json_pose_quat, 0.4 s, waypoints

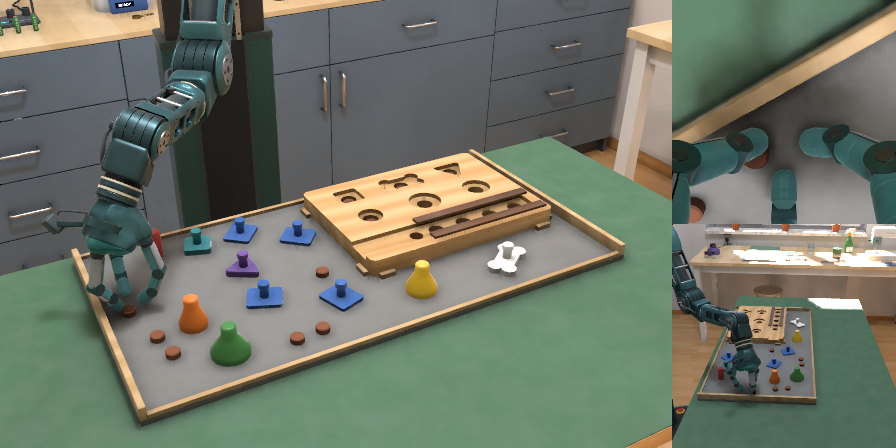R 491 -271 30, 0 0 -100, -61 79 0, 27, tips 0 -22 153, 19 11 152, -19 11 152. Base. Camera 1495 -284 699, -82 28 -50, 33 94 -2
{"arm": {"position": [0.491, -0.271, 0.030], "rotation": [0.001, 0.325, -0.946, 0.002], "gripper": 0.027, "thumb": [0.000, -0.022, 0.153], "index": [0.019, 0.011, 0.152], "middle": [-0.019, 0.011, 0.152]}, "base": [0.000, 0.000, 0.000]}

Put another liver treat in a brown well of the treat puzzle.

{"arm": {"position": [0.504, -0.266, 0.045], "rotation": [0.000, 0.327, -0.945, 0.001], "thumb": [0.000, -0.021, 0.152]}}
